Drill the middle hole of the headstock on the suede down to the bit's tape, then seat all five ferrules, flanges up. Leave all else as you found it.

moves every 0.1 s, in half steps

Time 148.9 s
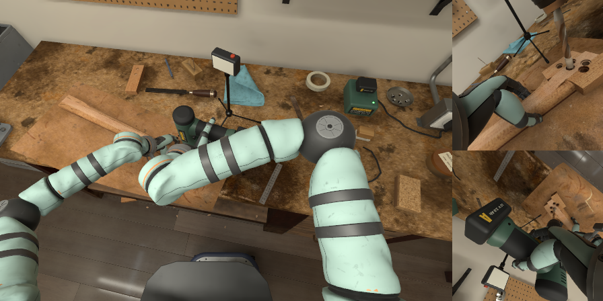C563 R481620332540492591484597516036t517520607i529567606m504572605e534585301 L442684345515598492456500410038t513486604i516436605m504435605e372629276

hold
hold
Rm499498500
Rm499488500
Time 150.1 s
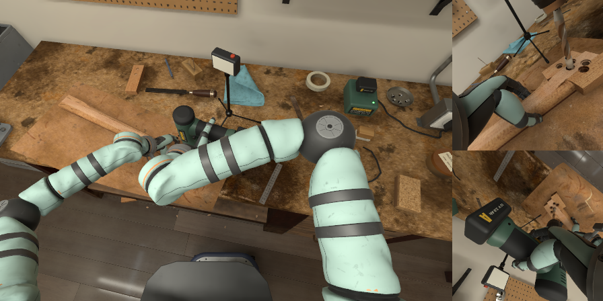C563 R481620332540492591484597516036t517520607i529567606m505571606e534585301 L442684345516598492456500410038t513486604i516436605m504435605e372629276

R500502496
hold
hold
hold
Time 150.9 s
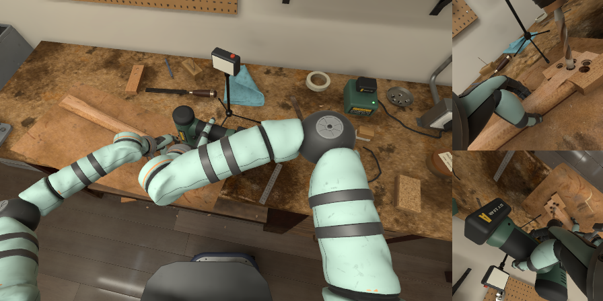C563 R481620332540492591484597516036t517520607i529566606m505571606e534585301 L442684345515598492456500410038t513486604i518436605m504435605e373629276

R502504497
hold
hold
hold
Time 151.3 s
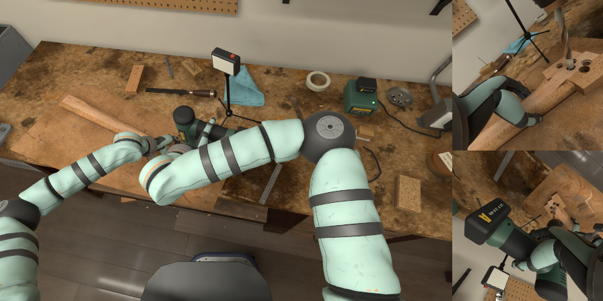C563 R481621332540492591484597516036t517520607i529566606m505571606e534585301 L442684345515598492456500410038t513486604i518436605m504435605e373629276

hold
hold
hold
hold
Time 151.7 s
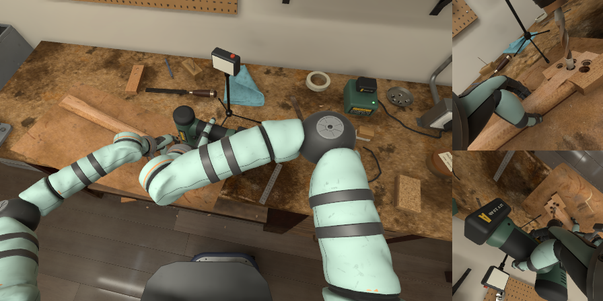C563 R481621332540492591484597516036t517520607i529566606m505571606e534585301 L442684345515598492456500410038t513486604i518436605m504435605e373629276

hold
hold
hold
hold
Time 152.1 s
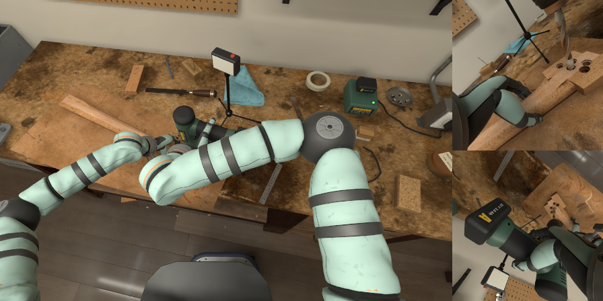C563 R481621332540492591484597516036t517520607i529566606m505571606e534586301 L442684345515598492456500410038t513486604i518436605m504435605e373629276

hold
hold
hold
Rm499489499
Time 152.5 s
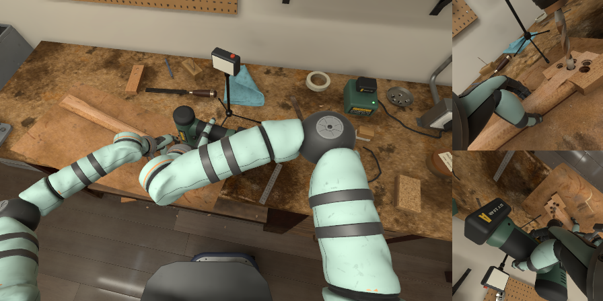C563 R481621332540492591484597516036t517520607i529566606m505571606e534586301 L442684345515598492456500410038t513486604i518436605m504435605e373629276

Rm499488499
hold
hold
hold
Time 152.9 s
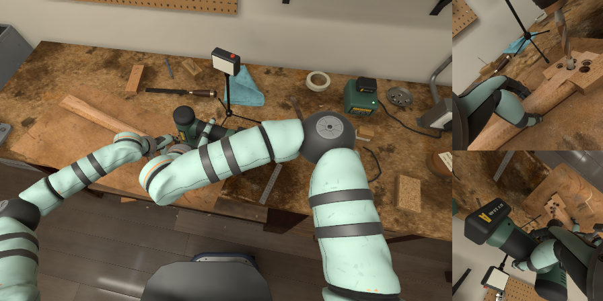C563 R481621332540492591484597516036t517520607i529566606m505571606e534586301 L442684345515598492456500410038t513486604i518436605m504435605e373629276

hold
hold
hold
hold
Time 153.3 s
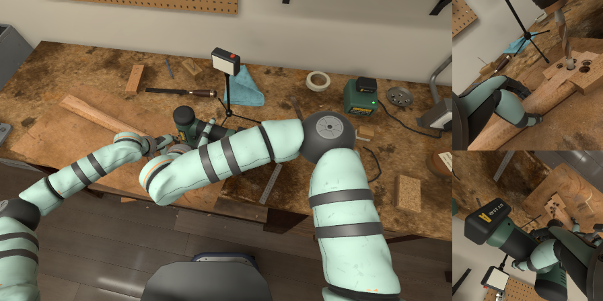C563 R481621332540492591484597516036t517520607i529566606m505570606e534586301 L442684345515598492456500410038t513486604i518436605m504435605e373629276

R500502496
hold
hold
R499504497 Lt506467489
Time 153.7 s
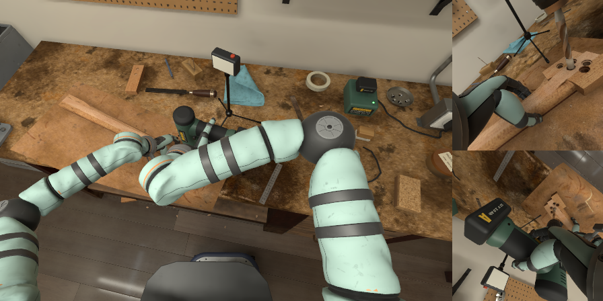C563 R481621332540492591484597516036t517520607i529566606m505570606e534586301 L442684345515598492456500410038t513486604i518436605m504435605e373629276

hold
hold
hold
hold
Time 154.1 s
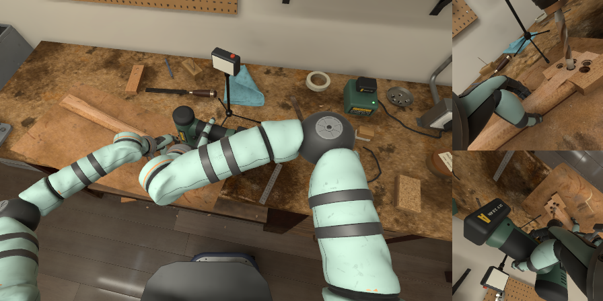C563 R481621332540492591484597516036t517519607i529565606m505570606e534586301 L442684345515598492456500410038t513486604i518436605m504435605e373629276

hold
hold
hold
hold
